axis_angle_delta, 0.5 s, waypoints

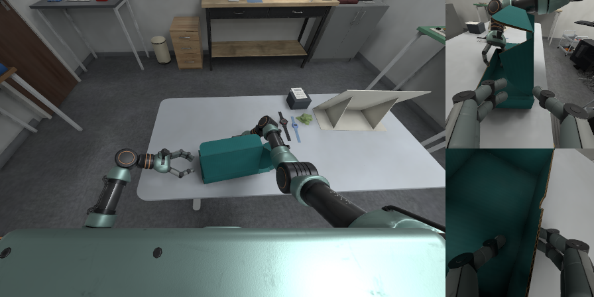R 571 -67 29, -8 63 -77, 82 48 30, 45, tips 0 -31 145, 12 31 146, -12 31 147. L 411 141 160, 16 -87 -47, -98 -19 0, 40, tips 0 29 146, 12 -28 147, -12 -27 146. Base. Head 0 57. Camera 117 0 741, 54 0 -84, 0 -100 0

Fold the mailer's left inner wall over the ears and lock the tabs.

right position: -0.3 0.1 -1.1; rotation: 0.20 -0.97 0.12 0.5; gripper: 5.1; thumb: 0.0 -0.7 0.2; index: 0.0 0.0 0.0; middle: 0.0 0.1 0.0
left position: 8.0 0.3 -1.7; rotation: 0.89 -0.37 -0.25 4.0; gripper: 4.4; thumb: 0.0 0.2 0.0; index: 0.0 -0.2 0.0; middle: 0.0 -0.3 0.1
